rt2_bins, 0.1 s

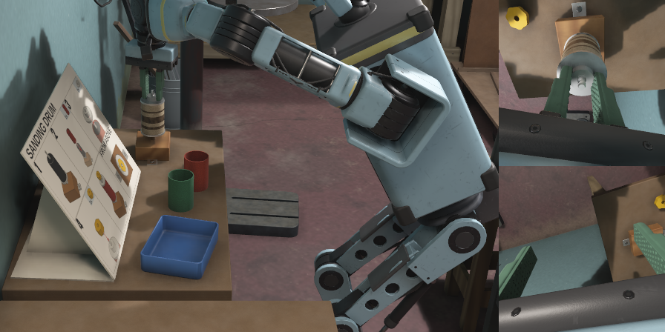R 401 -161 284, 0 0 -100, 0 100 0, 110. L 576 4 153, 0 0 -100, 97 -24 0, 23. Camera 365 1787 929, -1 -88 -47, -100 -1 4

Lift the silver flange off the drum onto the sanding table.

0 128 128 128 128 128 128 0 128 128 134 128 128 128 253
